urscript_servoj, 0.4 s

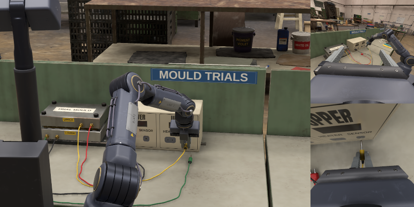R joints -12 58 -61 70 53 45 135, 653 -399 59, 42 -5 -91, -11 -99 0, 13. L joints -27 -29 -53 104 46 80 89, 324 316 422, 55 -83 -7, -83 -56 4, 110. Torso joints 476. Base. Camera -1228 -387 921, 94 5 -34, 5 -100 -1
servoj([-0.2046, 1.0150, -1.0627, 1.2135, 0.9281, 0.7876, 2.3521]) # right
rq_move(225) # right
servoj([-0.4709, -0.4996, -0.9314, 1.8082, 0.7996, 1.4044, 1.5497]) # left
rq_move(0) # left
set_torso([0.476])
set_base([0.000, 0.000, 0.0000])

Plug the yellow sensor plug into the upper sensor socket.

servoj([-0.1871, 1.0365, -1.0631, 1.1615, 0.9234, 0.8077, 2.3796]) # right
rq_move(255) # right
set_base([0.000, 0.000, -0.0001])
